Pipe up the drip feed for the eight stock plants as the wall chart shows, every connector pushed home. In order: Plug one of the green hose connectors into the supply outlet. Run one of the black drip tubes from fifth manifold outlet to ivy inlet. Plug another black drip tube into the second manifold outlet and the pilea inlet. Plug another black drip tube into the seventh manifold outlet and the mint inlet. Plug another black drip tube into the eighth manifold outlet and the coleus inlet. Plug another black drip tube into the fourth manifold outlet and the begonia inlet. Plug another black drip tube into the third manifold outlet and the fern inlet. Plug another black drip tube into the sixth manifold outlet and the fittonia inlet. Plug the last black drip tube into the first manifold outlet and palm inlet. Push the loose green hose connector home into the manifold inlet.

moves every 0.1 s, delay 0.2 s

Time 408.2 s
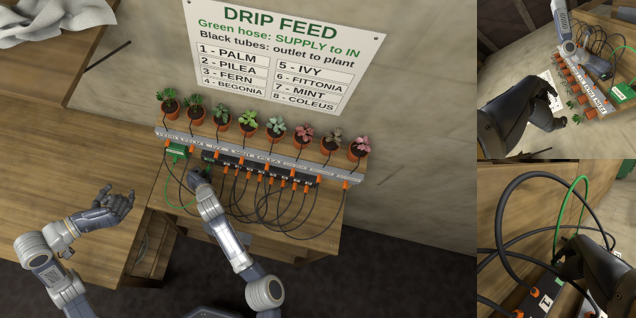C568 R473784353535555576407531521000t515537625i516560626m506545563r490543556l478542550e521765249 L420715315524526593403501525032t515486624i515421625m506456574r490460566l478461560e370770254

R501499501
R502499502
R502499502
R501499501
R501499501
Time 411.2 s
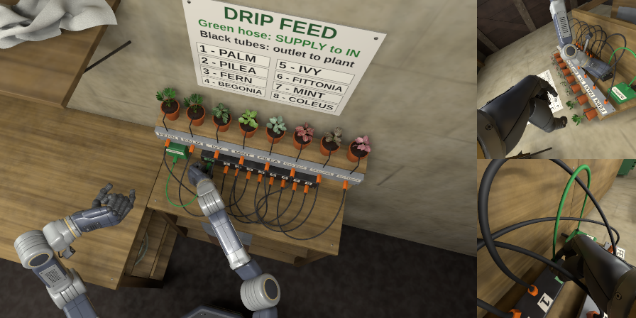C568 R474784357536554576408531522000t517539624i516560626m506545562r490543556l478542551e517762250 L420716315524526593403501525032t515486624i515421625m506456574r490460566l478461560e370770254

hold
hold
hold
R500498498
hold
hold
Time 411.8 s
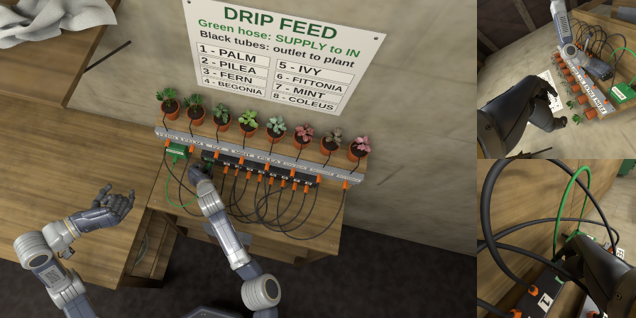C568 R473784357537554576408531523000t516539624i516560626m506545562r490543555l478542550e518762250 L420715315524526593403500525032t515486624i515421625m506456574r490460566l478461560e370770254

R502499498
R503499498
R504499500
R504499502
R505499503
R506499505
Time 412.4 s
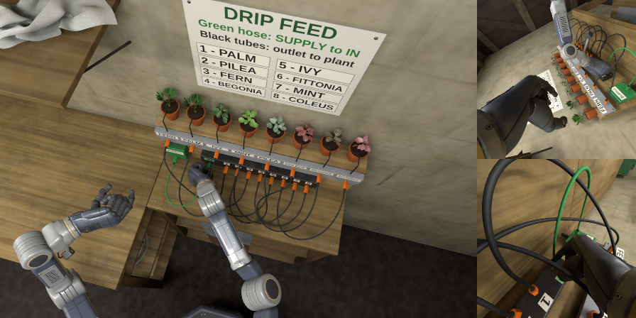C568 R474784357536554576407531522000t516539624i516560626m506545562r490543555l478542550e518762250 L420715315524526593403501525032t515486624i515421625m506456574r490460566l478461560e370770254

R507499506t506538478i508461477
R508500507
R509500509
R510499509
R510500509t501538478
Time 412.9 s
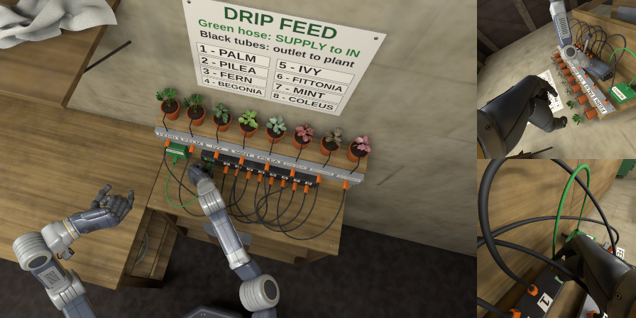C568 R473784358536555576407530522000t519539624i516559625m506545562r490543555l478542550e516760250 L420715314524526594403501525032t515486624i515421625m506456574r490460566l478461560e370770254

R510500508
hold
hold
R505500503
R502499499
